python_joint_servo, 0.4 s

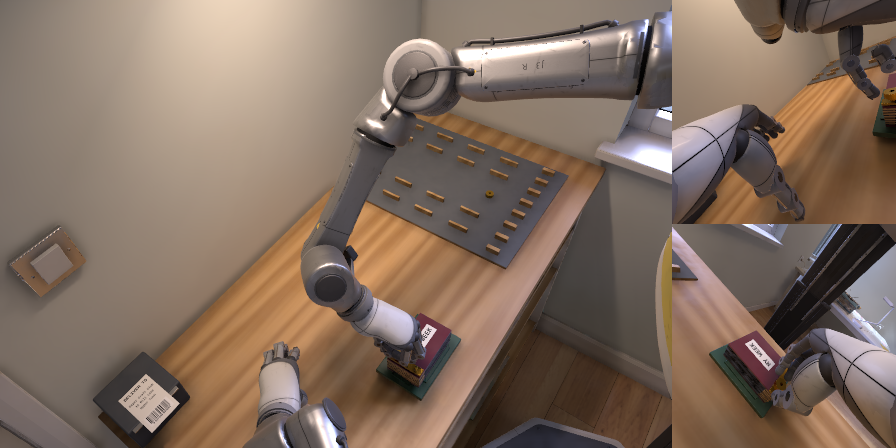R joints 81 19 -122 69 -41 64 40, 460 -23 86, 0 1 -100, -100 1 0, 23, tips 15 31 134, 26 70 135, 7 70 136, -11 43 71. L joints 29 38 -52 93 71 -31 -20, 611 87 66, 5 -33 -94, -53 79 -31, 104, tips 9 10 133, 25 -112 135, 6 -113 135, -11 -113 131. Torso joints 906. Base. Camera 342 417 956, 28 -60 -75, -94 -33 -9
right.servo_j([1.413, 0.333, -2.135, 1.208, -0.714, 1.113, 0.695])
right.gripper.move(0.023)
right.move_thumb(0.015, 0.031, 0.134)
right.move_index(0.026, 0.070, 0.135)
right.move_middle(0.007, 0.070, 0.136)
right.move_ring(-0.011, 0.043, 0.071)
left.servo_j([0.511, 0.659, -0.900, 1.625, 1.232, -0.535, -0.352])
left.gripper.move(0.104)
left.move_thumb(0.009, 0.010, 0.133)
left.move_index(0.025, -0.112, 0.135)
left.move_middle(0.006, -0.113, 0.135)
left.move_ring(-0.011, -0.113, 0.131)
torso.move(0.906)
base.move(0.000, 0.000, 0.000)

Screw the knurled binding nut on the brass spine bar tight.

right.servo_j([1.469, 0.154, -2.114, 1.157, -1.096, 1.372, 0.277])
right.move_thumb(0.016, 0.032, 0.134)
